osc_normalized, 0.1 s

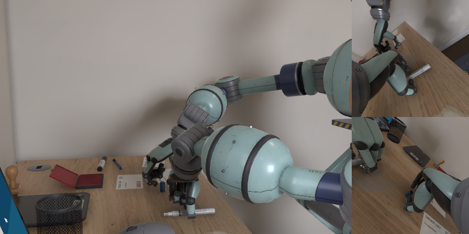R 582 -172 14, 5 2 -100, 96 26 5, 15, tips 17 26 106, 17 68 108, 6 44 74, -10 40 66. L 544 -13 2, 0 -1 -100, 0 100 -1, 15, tips 17 -26 106, 17 -68 108, 6 -44 74, -10 -40 66. Camera 703 724 340, -17 -97 -15, -98 18 0

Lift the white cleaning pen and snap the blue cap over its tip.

[-0.002, 0.001, -0.010, 0.000, 0.000, 0.000, 0.69, 0.000, 0.000, 0.000, 0.000, 0.000, 0.000, 0.000, 0.000, 0.000, 0.000, 0.000, 0.000, -0.001, 0.002, -0.011, 0.000, 0.000, 0.000, 0.68, 0.000, 0.000, 0.000, 0.000, 0.000, 0.000, 0.000, 0.000, 0.000, 0.000, 0.000, 0.000]
